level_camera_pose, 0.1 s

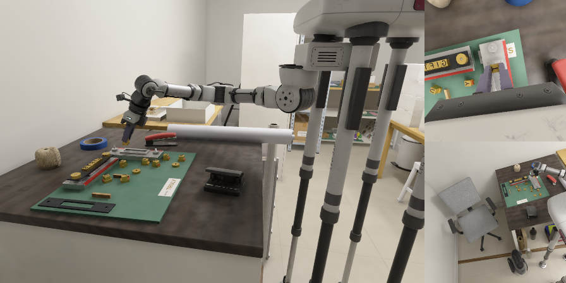R -332 316 935, -43 90 7, 14 -1 99, 17. Base. Camera 404, 0 33 94, 100 -1 0
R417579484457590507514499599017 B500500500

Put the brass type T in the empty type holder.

R417580483458591507515499599000
